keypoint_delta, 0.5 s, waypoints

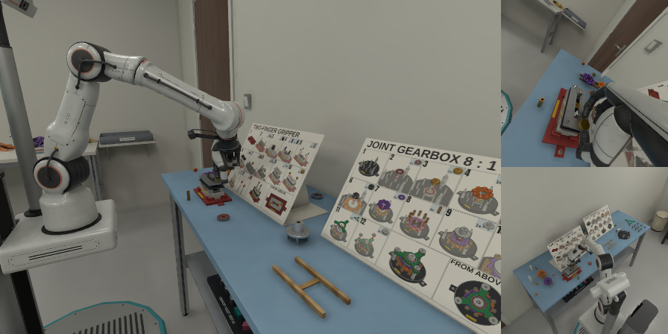R -113 317 954, 0 100 3, -19 -3 98, 14, tips 18 40 155, 31 87 156, 9 63 99, -14 59 88, -31 58 79. Base. Camera 387, 0 26 96, 100 1 0

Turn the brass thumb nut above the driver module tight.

R500500500500499505501500496t506503500i494499500m500499506r500498505l501497506 B500500500
